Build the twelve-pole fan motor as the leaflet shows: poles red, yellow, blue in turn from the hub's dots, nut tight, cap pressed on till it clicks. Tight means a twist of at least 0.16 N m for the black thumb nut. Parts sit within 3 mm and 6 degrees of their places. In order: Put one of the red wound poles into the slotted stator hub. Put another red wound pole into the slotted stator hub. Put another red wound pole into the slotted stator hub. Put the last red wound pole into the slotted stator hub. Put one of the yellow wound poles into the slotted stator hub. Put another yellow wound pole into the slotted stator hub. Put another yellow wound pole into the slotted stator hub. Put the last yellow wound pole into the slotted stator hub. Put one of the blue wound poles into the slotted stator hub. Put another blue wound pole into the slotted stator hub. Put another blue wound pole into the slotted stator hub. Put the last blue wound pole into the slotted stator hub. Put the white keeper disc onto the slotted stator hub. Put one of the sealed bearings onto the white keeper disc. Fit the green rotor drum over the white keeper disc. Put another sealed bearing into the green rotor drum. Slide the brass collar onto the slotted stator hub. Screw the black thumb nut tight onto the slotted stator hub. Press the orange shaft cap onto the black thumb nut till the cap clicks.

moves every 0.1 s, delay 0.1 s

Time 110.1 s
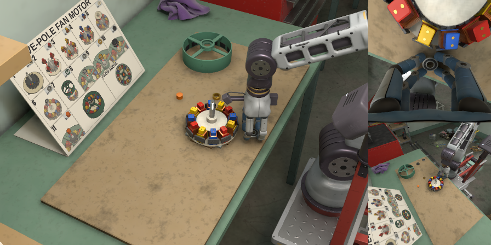C544 R546744490500600500498500600016t518484647i518516648m482518647r482485647e633649474

R499491500t500513496i500484493m500483494r500517493
R498481500t500511495i500484493m500484493r500518492
R495471501m500485494r500516493
R489459502t499509496
R482452504
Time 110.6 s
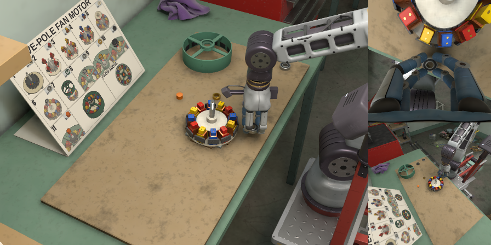C544 R544735491500600500498500600009t519489645i518514646m482514646r482488646e634649474

R474450505
R467453507
R460461508500499499500
R457472509
R460492508500499500500
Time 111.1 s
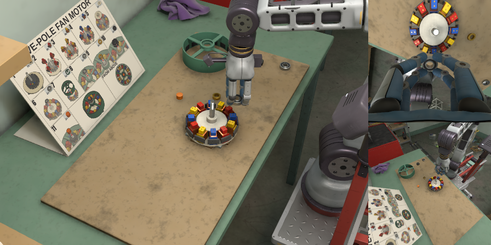C544 R529712494501600500498500600009t519488646i518514646m482514646r482488646e619646477

R468508506
R480515504
R491513502
R497508501
hold
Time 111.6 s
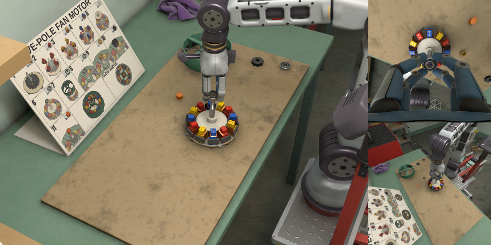C544 R517715496501600500497500600009t519488646i518514646m482514646r482488646e609645479

R500500500
hold
hold
hold
R500501499
R500504499
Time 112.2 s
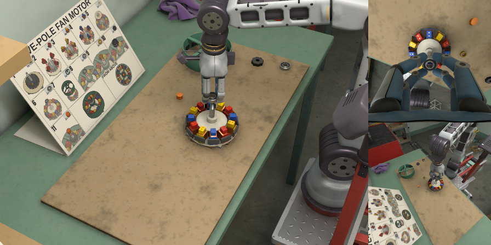C544 R517716496500600500497500600009t519488646i518514646m482514646r482488646e609645479

R501509499
R501514500499500499500
R501520500i501486494r501515493
R500523500
R500524500
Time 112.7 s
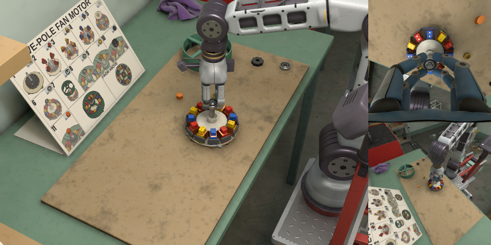C544 R517724496501600499497501600009t519488646i518514646m482514646r482488646e608645479

R500522500
R500517500i501487495m501485494r501515494
R500511500
hold
Ri501486494m501486494r501515493
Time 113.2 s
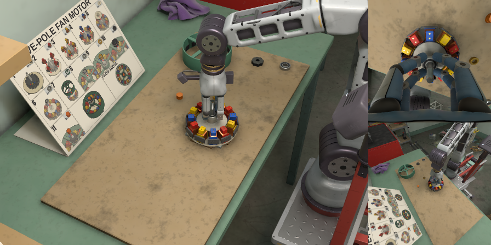C544 R517731496501600499497501600009t519488646i518514646m482513645r482488646e607645479

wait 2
Rt500505498i500493497m500493497r500508497
Rt500501500i500500501m500499500r500500501
R500499500t500499500i500501500m500501500r500499500
R500498500
R500495500t500499499i500500499m500500499r500500499
R500491500t500499500i500501500m500501500r500499500
